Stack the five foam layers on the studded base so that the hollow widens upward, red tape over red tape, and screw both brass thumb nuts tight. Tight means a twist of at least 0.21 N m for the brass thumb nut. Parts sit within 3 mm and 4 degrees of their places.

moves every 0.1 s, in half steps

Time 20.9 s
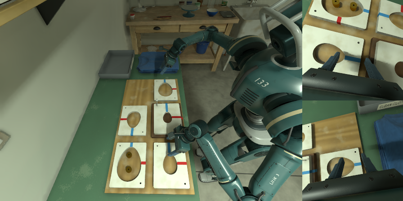C550 R511655450450587500501500600052e600615493 L515675319450587501502499600076e579655258

R500502504500504500500
R500500500
hold
L500502500
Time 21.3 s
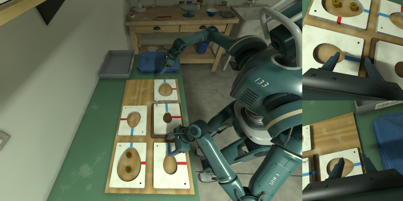C550 R511655450450587501503500600052e600615493 L515675319450587501502499600076e579655259

L500508500
L500516502
L500522502
L500526500
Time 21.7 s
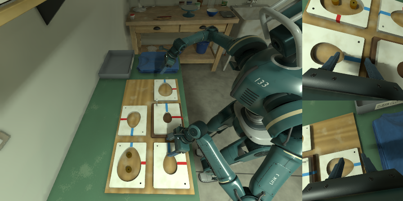C550 R511655450450587501503500600052e599615493 L515678320450587502502499600076e580656259

L500522500
L500516500
hold
hold
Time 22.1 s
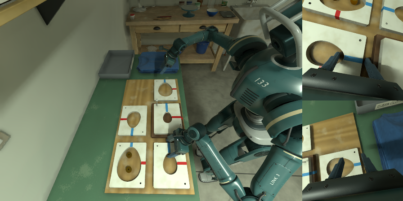C550 R511655450450587501502500600052e599615493 L515682319450587501502500600076e581657258

L500500500
L500500500500500500473
hold
hold
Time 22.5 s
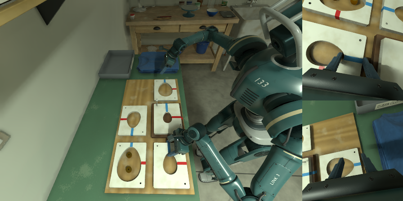C550 R511655450450587501502500600052e599615493 L515682319450587501502500600060e581657258

hold
hold
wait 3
L500494500
L500486500
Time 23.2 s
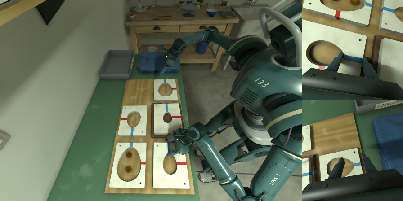C550 R511655450450587501502500600052e599615493 L515681319450587501502499600058e581657258

L500470502
L500452506e474482501
L499432514e454458498
L499418524e436436497
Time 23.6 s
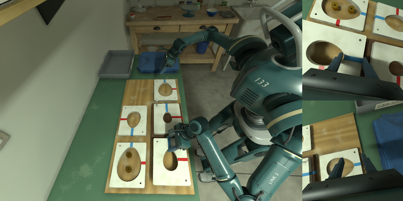C550 R511655450450587501502500600052e599615493 L515669322450586502502499600058e576652259

L500416538e423426511
L502420554e419424527
L501428572e418424545
L500440584e421422559
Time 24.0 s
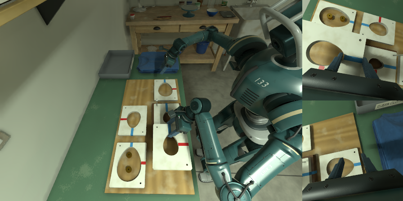C550 R511655450450587501503500600052e599615493 L515653335450587501502500600058e559636264

L502456592e429422571
L502466598e439424576
L502478604e446422584
Re500492500 L504488606e456426586
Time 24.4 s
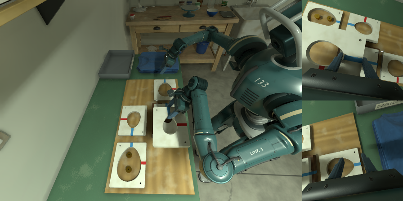C550 R511656450450587501502500600052e599615493 L516647356450587501502500600058e545620280

L504498604500500500500e468442591
L502506604e478468593
L502518592e488496586
L503524578e497514578
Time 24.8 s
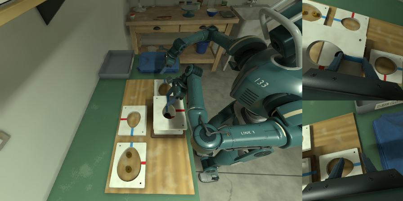C550 R511655450450587501503500600052e599614493 L516649377450587501502500600058e540612300

L502528556e500514552
L501528536e501512528
L499522516e501512514
L500512504
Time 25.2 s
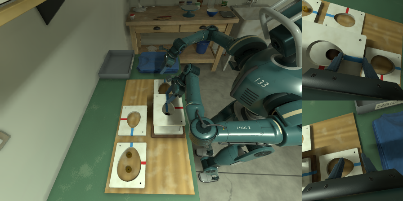C550 R511655450450587501502500600052e599614493 L517654383450587501502500600058e541615308

L500508500
L500506500
hold
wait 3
L500502500
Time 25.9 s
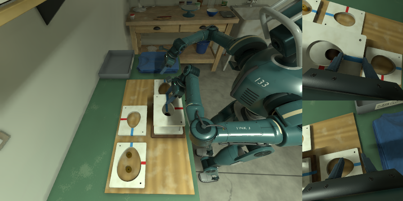C550 R511655450450587501502500600052e599614493 L517655383450587501502500600058e541616308

L500504500
L500506502
L500510502
L500514500
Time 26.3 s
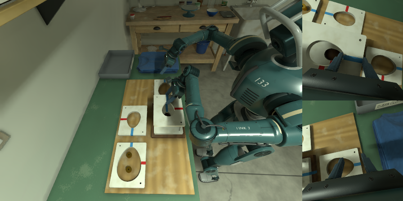C550 R511655450450587501502500600052e599614493 L517656384450587501502500600058e541616308

L500518500
L500520500
L500522500
L500520500
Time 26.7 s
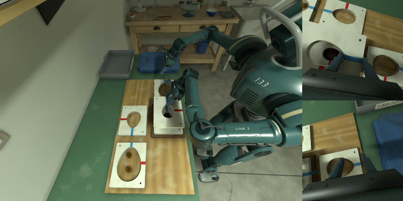C550 R511655450450587501502500600052e599614493 L517660384450587501502500600058e541618308

L500514500
L500508500
L500504500
hold
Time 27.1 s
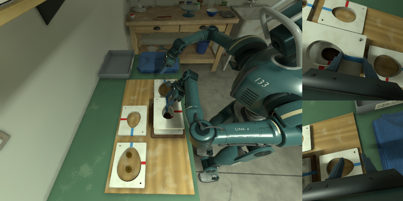C550 R511655450450587501502500600052e599614493 L517663384450587501502500600058e541619308

hold
L500508500
L500516500
L500530500
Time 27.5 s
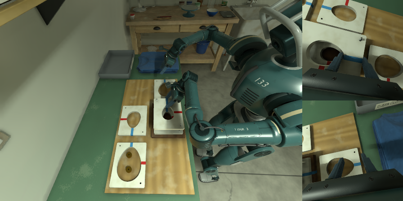C550 R511655450450587501502500600052e599614493 L517664384450587501502500600058e541620308

L500538500
L500538500
L500534500
L500524500
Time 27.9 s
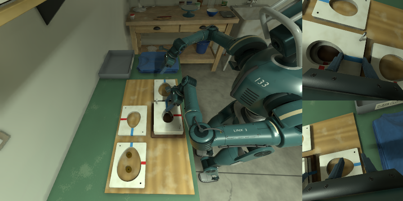C550 R511655450450587501502500600052e599614493 L516673384450587501502500600058e542624308

L500512500
hold
hold
L500500500500500500514
hold
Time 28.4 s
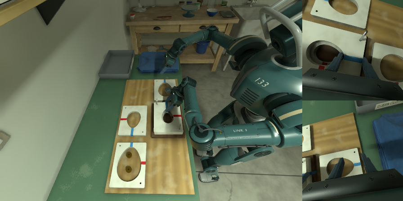C550 R511655450450587501502500600052e599614493 L516674384450587501502500600058e542625308

hold
hold
hold
L500494500
